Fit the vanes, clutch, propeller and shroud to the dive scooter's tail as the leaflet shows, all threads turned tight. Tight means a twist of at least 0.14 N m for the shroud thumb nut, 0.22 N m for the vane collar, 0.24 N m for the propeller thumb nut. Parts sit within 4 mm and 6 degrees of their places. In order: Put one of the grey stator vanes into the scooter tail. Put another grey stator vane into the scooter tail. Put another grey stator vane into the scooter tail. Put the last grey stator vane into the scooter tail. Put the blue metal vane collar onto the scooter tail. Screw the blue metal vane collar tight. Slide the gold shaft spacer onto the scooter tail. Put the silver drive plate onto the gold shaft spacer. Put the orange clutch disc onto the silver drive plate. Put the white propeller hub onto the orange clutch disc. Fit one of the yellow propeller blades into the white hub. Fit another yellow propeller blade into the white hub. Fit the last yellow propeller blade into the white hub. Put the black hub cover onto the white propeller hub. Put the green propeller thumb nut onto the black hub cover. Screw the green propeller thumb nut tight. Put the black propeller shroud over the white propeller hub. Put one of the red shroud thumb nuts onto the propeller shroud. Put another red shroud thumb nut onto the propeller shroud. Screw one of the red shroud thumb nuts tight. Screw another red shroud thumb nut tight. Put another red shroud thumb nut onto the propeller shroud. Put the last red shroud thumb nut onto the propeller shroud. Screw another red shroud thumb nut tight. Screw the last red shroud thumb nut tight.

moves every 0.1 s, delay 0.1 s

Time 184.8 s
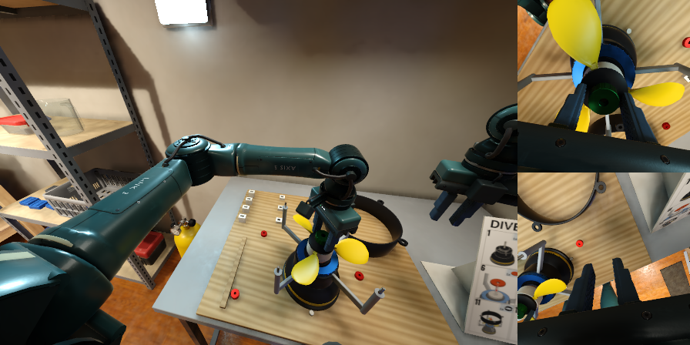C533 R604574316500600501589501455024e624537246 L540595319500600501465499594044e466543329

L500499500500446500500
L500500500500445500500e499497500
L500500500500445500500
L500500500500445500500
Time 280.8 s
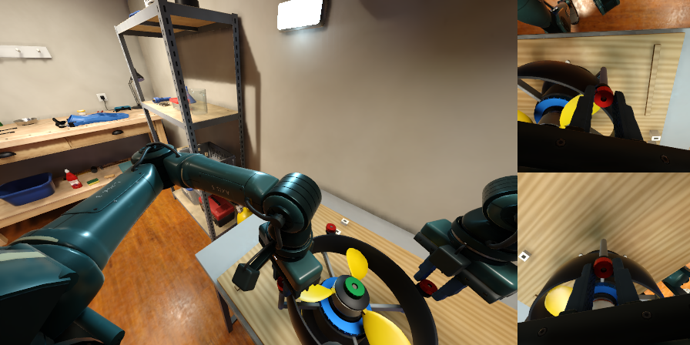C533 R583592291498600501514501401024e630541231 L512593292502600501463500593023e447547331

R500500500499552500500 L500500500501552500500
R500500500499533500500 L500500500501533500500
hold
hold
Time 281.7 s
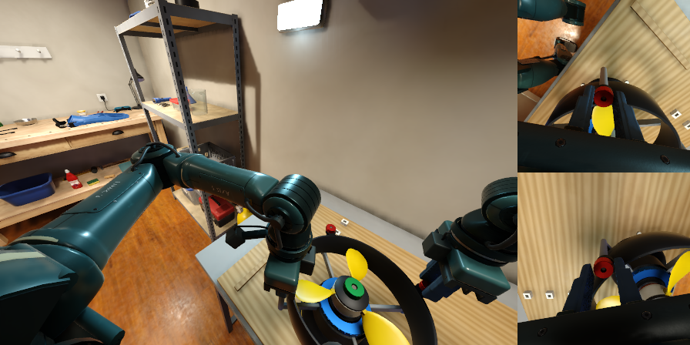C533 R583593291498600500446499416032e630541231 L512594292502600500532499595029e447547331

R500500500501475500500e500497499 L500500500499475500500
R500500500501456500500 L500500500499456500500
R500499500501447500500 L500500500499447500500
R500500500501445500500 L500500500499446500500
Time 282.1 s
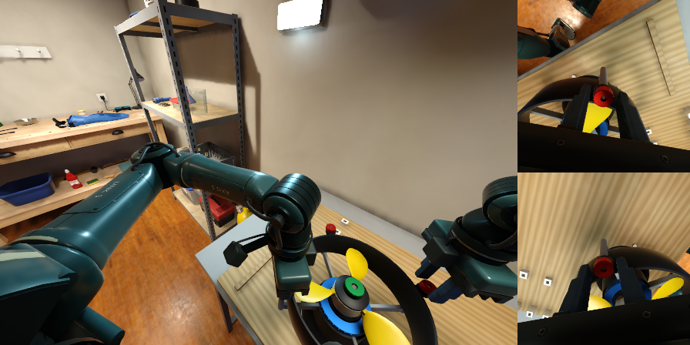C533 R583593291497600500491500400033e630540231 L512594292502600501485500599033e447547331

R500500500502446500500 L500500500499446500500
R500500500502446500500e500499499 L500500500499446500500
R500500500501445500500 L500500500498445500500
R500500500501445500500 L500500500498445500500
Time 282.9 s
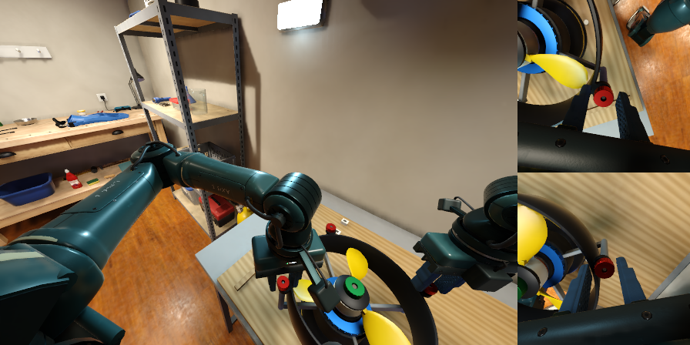C533 R583592291497600501600503501033e630541231 L512593292502600500403502476033e447546331

R500500500501446500500 L500500500499446500500
R500500500501446500500e501499498 L500501500499446500500
R500500500501445500500 L500500500499445500500
R500500500501445500500 L500500500499445500500
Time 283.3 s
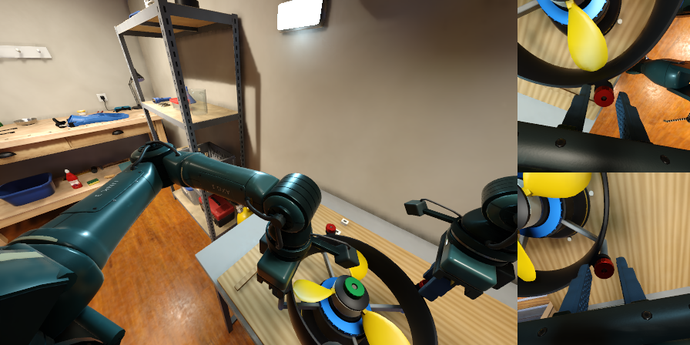C533 R583593291498600501567501575033e630542231 L512594293502600500452501412033e447546331

R500500500501445500500 L500500500499446500500
R500500501501445500500 L500500500499446500500
R500500500501445500500e500499499 L500500500499445500500
R500500500501446500500 L500500500499445500500
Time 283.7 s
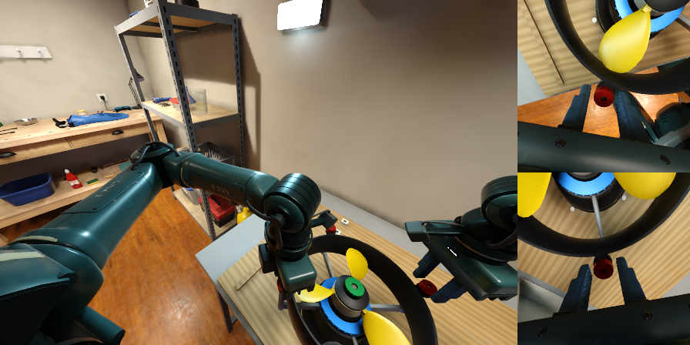C533 R583593291498600500489499599033e630543232 L512594292502600500533500405033e447547331

R500500500501445500500 L500500500499445500500
R500500500501445500500 L500500500499446500500
R500500500501445500500e501500499 L500500500499446500500
R500500500501449500481 L500500500499446500500
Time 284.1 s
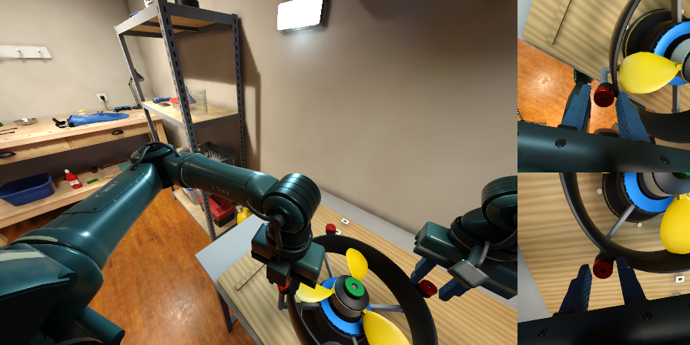C533 R583593291498600500419498558033e630543231 L512594292502600500592498461033e447547331

R500500500501465500500 L500500500499445500500
R500500500500487500500 L500500500499448500481
R500500500500518500500 L500500500499465500500
R500500500499543500500
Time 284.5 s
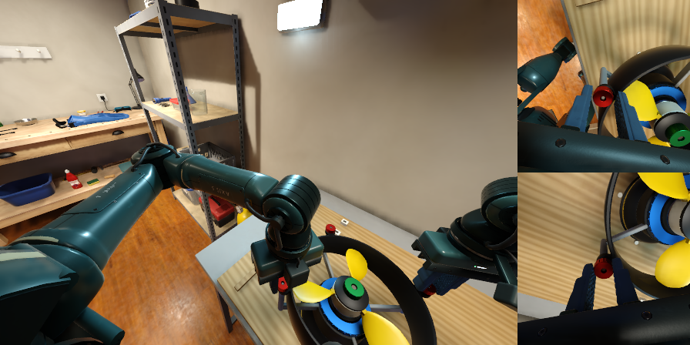C533 R583593291498600500403498525023e630543231 L512594292502600500593498536025e447547331

R500500500499554500500e499496500 L500500500500518500500e500496500
R500500500499556500500 L500500500501543500500
R500500500499556501500 L500500500501554500500
R500500500499556501500 L500500500501556500500
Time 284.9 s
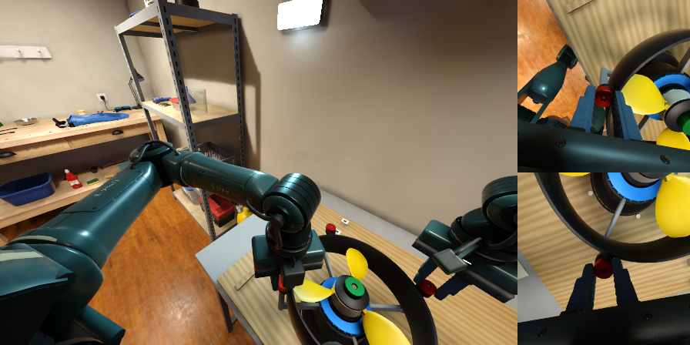C533 R583593291498600501451499587022e630542231 L512594292502600500600498500022e447546331

R499500500499555500500 L500500500501555500500
R499500500499556500500e499497501 L500500500501555500500
R499500500499556500500 L500500500502555500500
R500500500499556501500 L500500500502556500500
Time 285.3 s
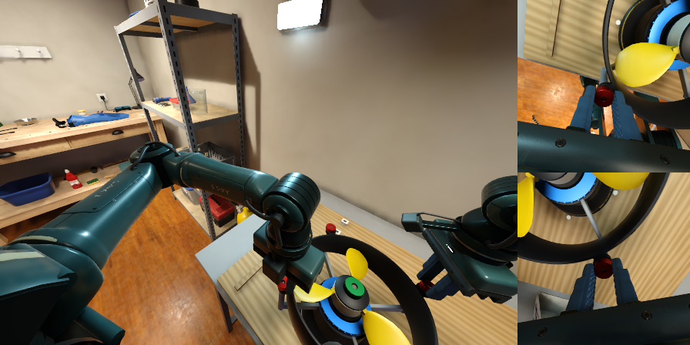C533 R583592291498600500534500594022e630542232 L512593293502600500567498425022e446547331

R500500500499555501500 L500500500501556501500
R499500500499556500500 L500500500501556501500
R499500500499556500500e500496500 L499501500501555500500e499497500
R499500500499556500500 L499501500501555500500
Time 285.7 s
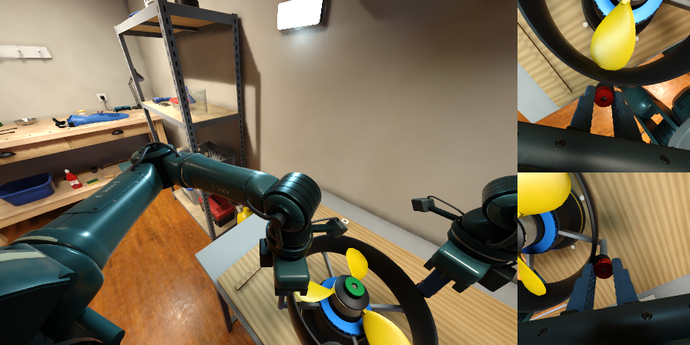C533 R583592291498600500593502537022e630542231 L512593292502600500488500401022e447547331

R500500500499555500500 L500500500502555500500
R500500500499555501500 L500500500502556500500
R500500500499556501500 L500500500501556501500
R499500500499556500500e500497500 L500500500501555501500
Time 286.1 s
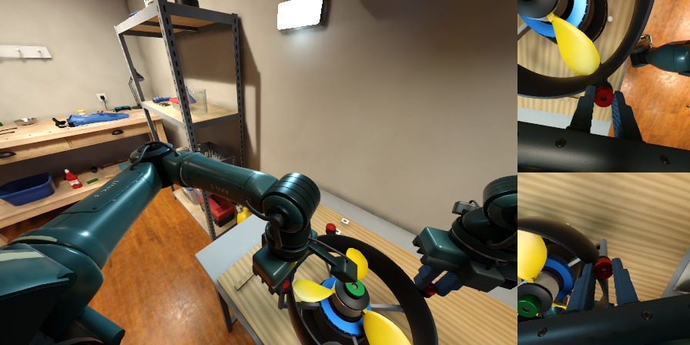C533 R583592291498600500589502455022e630541231 L512593292502600500418502443022e446546331

R499500501499556500500 L500500500502555500500
R499500501499556500500 L500500500501555500500
R500501500499556500500 L500500500501555500500
R500501500499555500500e501498498 L500500500501556500500
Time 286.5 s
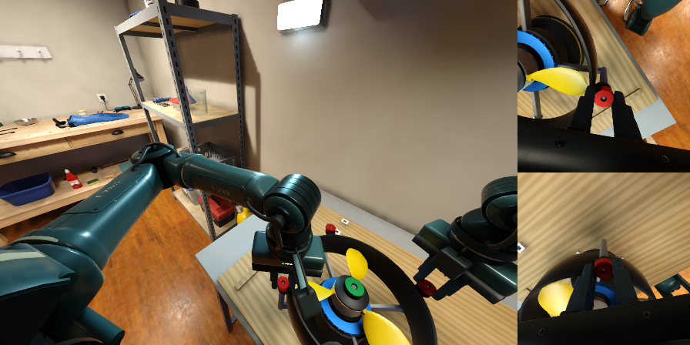C533 R583593291498600501524501403022e630541231 L512594292502600500403502523022e447547331

R500501500499555500500 L500500500501556500500
R500501500499552500500 L500500500501555500500
R500501500499532500500 L500500500501555500500
R500501500500511500500 L500500500501555500500e500498500
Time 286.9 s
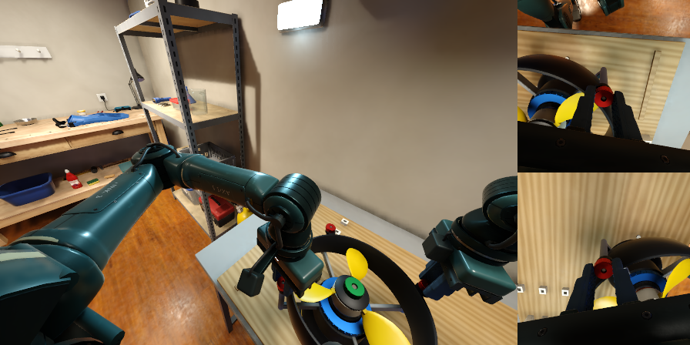C533 R583593291498600501450499414022e630540231 L512594292502600500453501588022e447547331

L500500500501556500500
R499500500500500500500 L500500500501552500500
L500500500501532500500
hold
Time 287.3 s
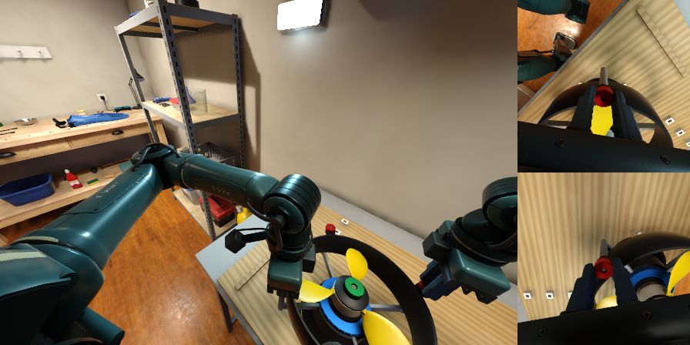C533 R583593291498600501446499416022e630541231 L512594292502600500528499596022e447547331

hold
L500500500500500500500
R500501500500499500511 L500500500500500500511
R500501500500498500500 L500500500500499500500
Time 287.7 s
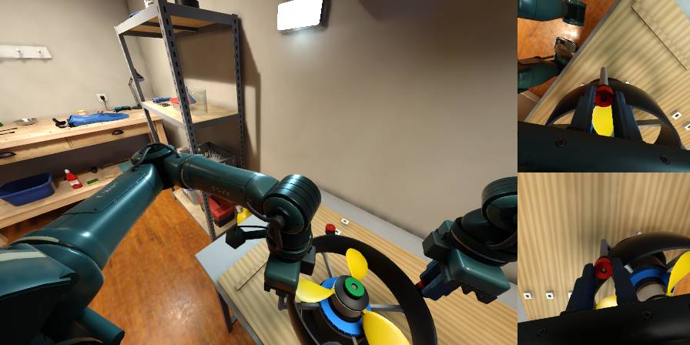C533 R583593291498600501446499416023e630541231 L512594292502600500532499595024e447547331

R500500500500493500500 L500500500500493500500
R500499500501475500500 L500500500499474500500
R500500500501456500500 L500500500499456500500
R500500500501448500500e500500500 L500500500499448500500
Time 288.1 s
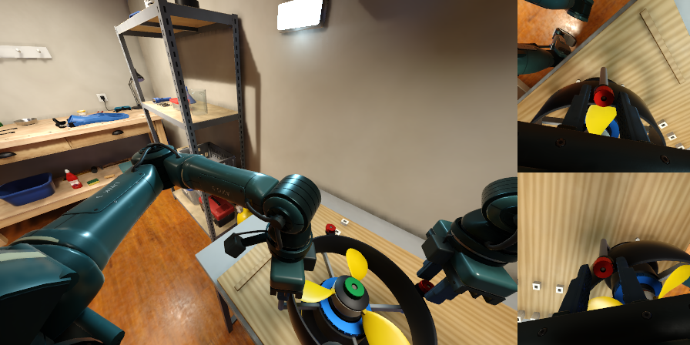C533 R583593291498600501471500404033e630541231 L512594292502600500505500600033e447548331

R500500501501445500500 L500500500499445500500
R500500500501445500500 L500500500499446500500
R500500500501446500500 L500500500499446500500e498497501
R500500500502446500500 L500500500499445500500
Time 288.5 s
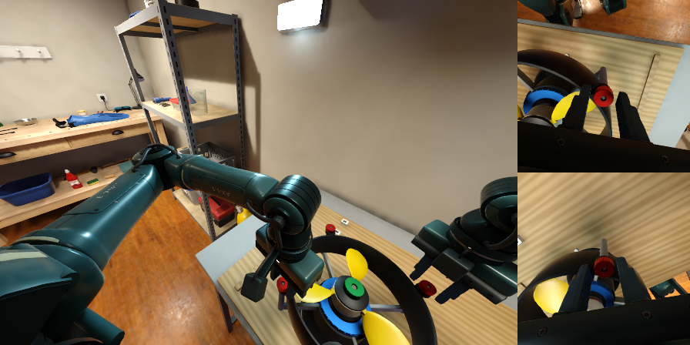C533 R583593291497600500551501414033e630542231 L512594292502600500430501572033e447548331

R500500500502446500500e500499499 L500500500499445500500
R500500500501446500500 L500500500499446500500
R500500500501445500500 L500500500499446500500
R500500500502445500500 L500500500499446499500
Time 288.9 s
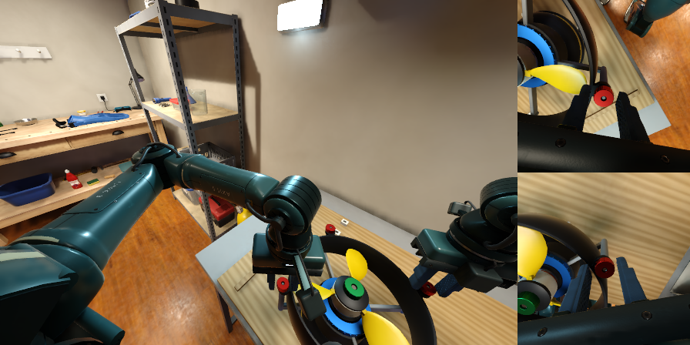C533 R583593291497600500598503479033e630542231 L512594292502600501400502497033e447547331

R501500500502446500500e500499498 L500500500499446499500
R500500500501446500500 L500500500498445500500
R500500500501446500500 L500500500498445500500
R500500500501446500500 L500500501499446500500
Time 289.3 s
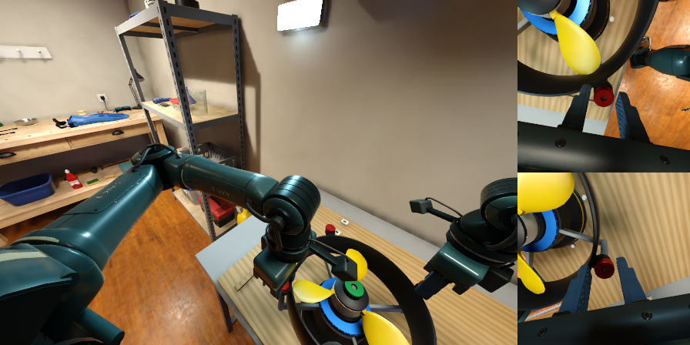C533 R583593291497600500581502559033e630542231 L512594292502600500436501424033e447548331

R500500500502446500500 L500500500499446500500e500498500
R500500500502445500500 L500500500499446500500
R500500500501445500500e500498500 L500500500499446500500e501499500
R500500500501446500500 L500500500499445500500
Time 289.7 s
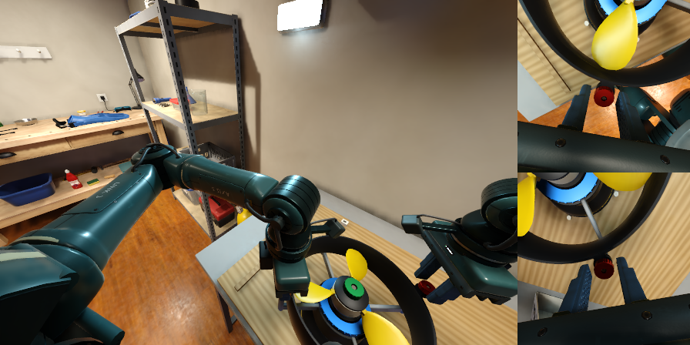C533 R583593291497600501511500599033e630543231 L512594292502600500513500401033e447547331

R500500500501446500500 L500500500499446500500
R500500500501446500500 L500500500499446500500
R500500500502445500500 L500501500499445500500
R500500500502445500500e500499500 L500500500498445500500
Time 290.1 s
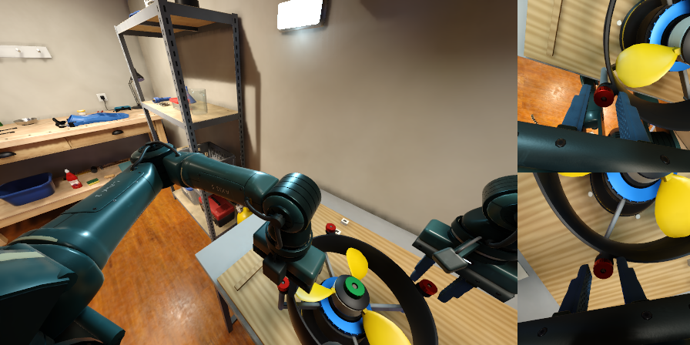C533 R583592291497600500434498575033e630542231 L512593293502600501582499443033e447547331

R500500500501446499500 L500500499498446500500
R500500500501446499500 L500500500499446500500
R500500500501449500481 L500500500499449500481
R500500500501465500500 L500500500499465500500
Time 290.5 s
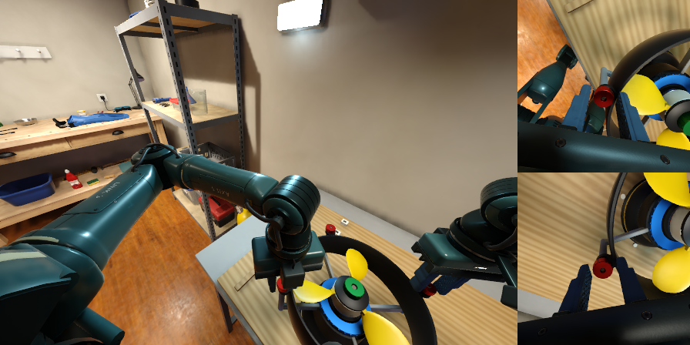C533 R583593291498600501400498503033e630543231 L512594292502600500598498521032e447548331

R500501500500487500500 L500500500500487500500
R500501500499517500500e501497500 L500500500501518500500
R499500500499543500500 L500500501501543500500
R499500500499554500500 L500500500501554500500
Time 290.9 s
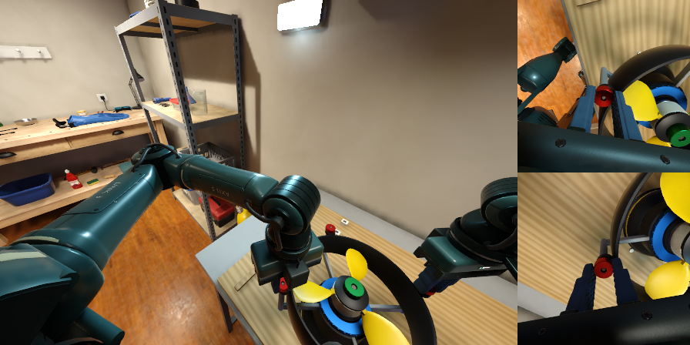C533 R583593291498600501400498502022e630543231 L512594292502600500598498521022e447548331

R499501500499555500500 L500500500501555500500e500497500
R500501500499556501500 L500500500501556500490
R500501500499556501500e500497499 L500500500501556500500e500500500
R499500500499555501500 L500500500501555500500
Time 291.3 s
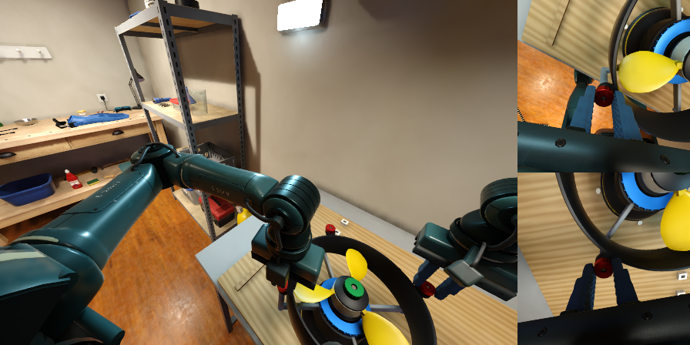C533 R583593291498600501436498577022e630543232 L512594292502600500580498441022e447547331

R499500500499555500500 L500501500501555500500
R499500500499556500500 L500501500502556500500
R499500500499556501500 L500500500502556500500
R499501500499555501500e500498499 L500500500501555501500e502500500
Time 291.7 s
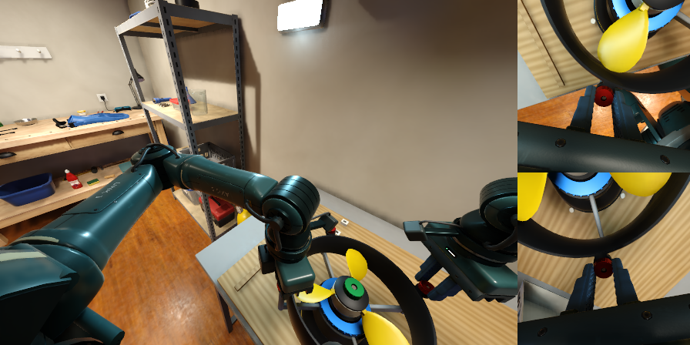C533 R583593291498600500515500599022e630543232 L512594292503600501509500400022e447548331

R499501501499555501500 L500501500501555501500
R499500501499555500500 L500501500501555500500
R499500500499556500500 L500501500501556500500
R500501500500556500500e500497498 L500500500501556500500
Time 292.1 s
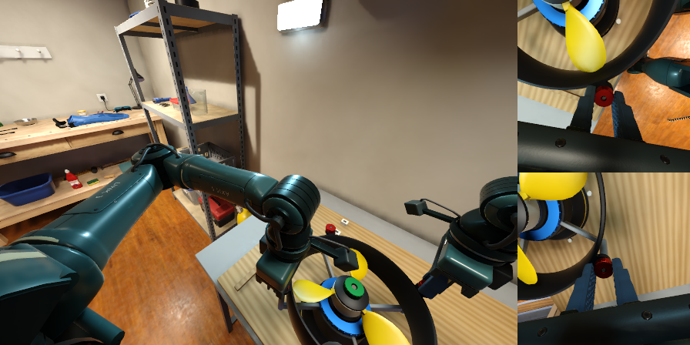C533 R583593291498600500583502555022e630542232 L512594292502600500432502427022e447548331

R500501500500555500500 L500500500501556500500e500497500
R500501500499555501500 L500500500501556500500
R500501500499556500500 L500500501502556500500
R499500500499556500500 L500500500502555500500
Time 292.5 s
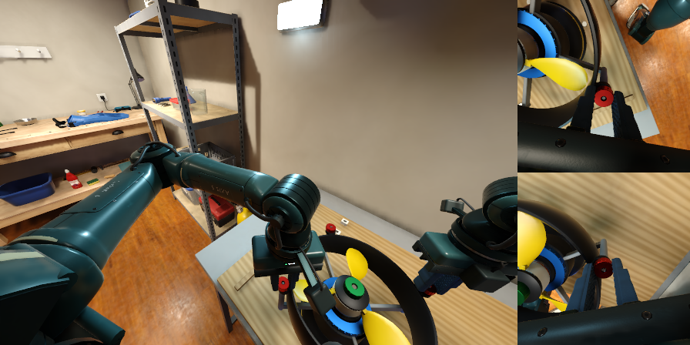C533 R583593291497600501597503474022e630541231 L512594292502600500400502503022e446547331

R499500500499555500500 L500500500501555500500
R500501500499555500500 L500500500501555500500
R500501500499556500500e500498500 L500500500502556500500
R500501500499556500500 L500500500502556500500
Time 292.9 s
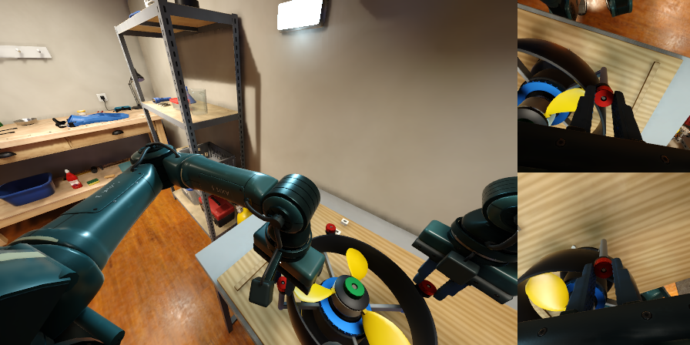C533 R583593291498600501544502410022e630541231 L512594292502600500436501577022e446547331

R500501500499555500500 L500500500501555500500
R500501500498555500500 L500500500501556500500
R500501500499551500500e499497501 L500500500501551500500
R500501500499532500500 L500500500501532500500
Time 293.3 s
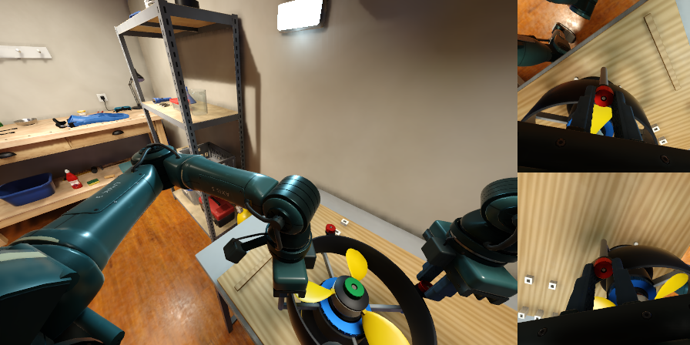C533 R583593291498600500464500407022e630541231 L512594292502600500514500599022e447548331

R499500500500511500500
R499500501500502500500 L500500500500502500500
hold
hold
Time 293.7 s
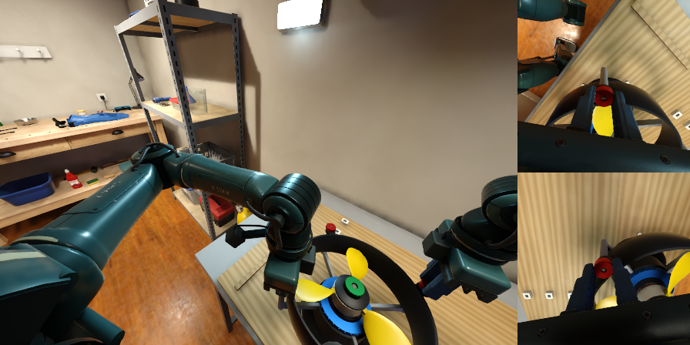C533 R583592291498600500446499416022e630540231 L512594292502600500533499594022e447547331

R500501500500498501511 L500500501500498500511
R500501500501493501500 L500500501500493500500
R500500500501475500500 L500500500500474500500e501496500
R500500500501455499500 L500500500499455500500
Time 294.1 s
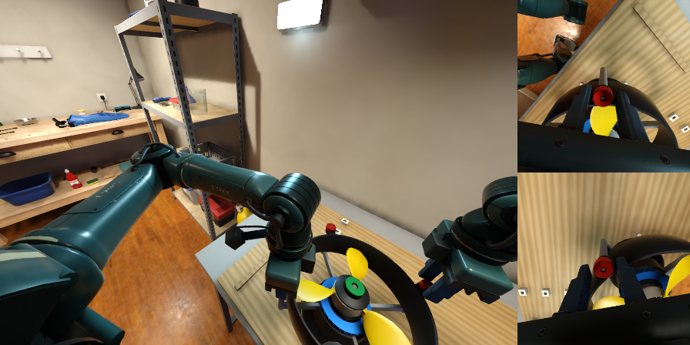C533 R583593291497600501455500411033e630540231 L512594293502600500523499597033e447547331

R500500500501446500500 L500500500499448500500
R500500500501445500500 L500500500499446500500
R501500500501445500500e500499500 L500500500499445500500
R500500500501445500500 L500500500498445500500
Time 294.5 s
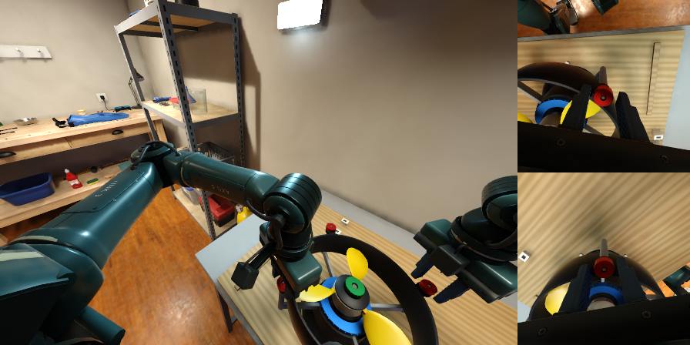C533 R583593291498600500533501406033e630541231 L512594293502600501447500585033e447546331

R500500500502445500500 L500501500498446500500
R500500500502445500500 L500501500499446500500
R500500500501445500500 L500500500499446500500
R500500500501445500500e499498501 L500500499499445500500
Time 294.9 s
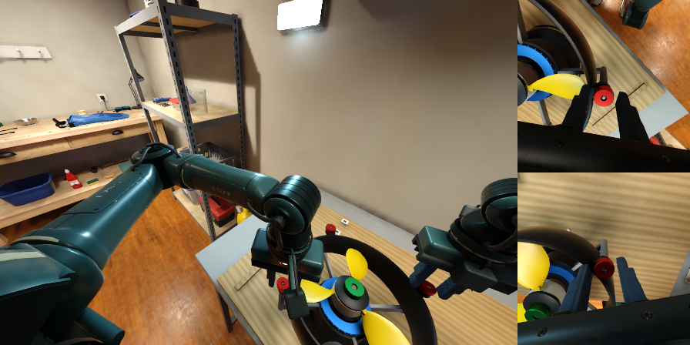C533 R583593291497600501592503462033e630542231 L512594292502600500402502518033e447547331

R500500500502445500500 L500500500499445500500
R500499500502445500500 L500499500499446500500
R500500499501445500500 L500500500499446500500
R500500500501445500500 L500500500499445500500
